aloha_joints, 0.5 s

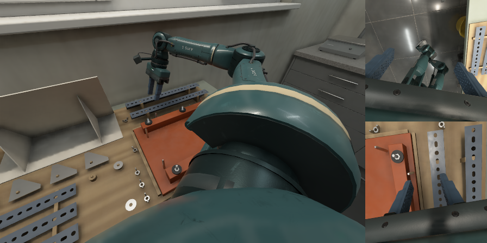R joints 83 80 -79 83 -74 86 -64, 449 -471 144, 13 31 -94, 92 -39 0, 49. L joints 166 86 -130 125 -64 116 -98, 278 366 289, 1 0 -100, 62 -78 1, 110. Torso joints 418. Base. Head -60 43. Camera 71 -72 481, 37 -63 -68, -87 -50 0
[2.896, 1.494, -2.266, 2.183, -1.117, 2.017, -1.710, 1.00, 1.452, 1.400, -1.378, 1.452, -1.287, 1.493, -1.119, 0.45, 0.418, 0.000, 0.000, 0.000, -1.047, 0.750]

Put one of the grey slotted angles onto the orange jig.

[2.896, 1.494, -2.267, 2.182, -1.118, 2.016, -1.711, 1.00, 1.463, 1.169, -1.409, 0.937, -1.552, 1.571, -1.321, 0.45, 0.418, 0.000, 0.000, 0.000, -1.044, 0.750]
